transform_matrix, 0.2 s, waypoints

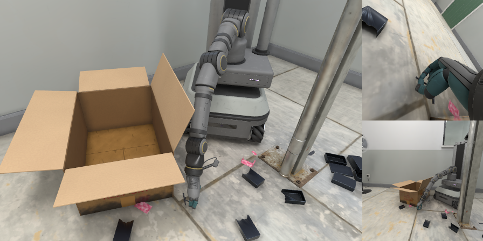R 624 -84 31, -1 2 -100, 100 -2 -1, 0, tips 15 31 90, 16 43 92, 5 37 56. Camera 1143 -77 784, -80 -10 -59, -15 99 3
matrix: 0.018 1.000 -0.006 0.624 1.000 -0.018 0.018 -0.084 0.018 -0.006 -1.000 0.031; gripper: 0.000; thumb: 0.015 0.031 0.090; index: 0.016 0.043 0.092; middle: 0.005 0.037 0.056

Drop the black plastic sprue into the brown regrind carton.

matrix: -0.022 1.000 0.017 0.643 1.000 0.022 0.015 -0.072 0.015 0.017 -1.000 0.064; thumb: 0.015 0.035 0.088; index: 0.017 0.039 0.089; middle: 0.005 0.038 0.054
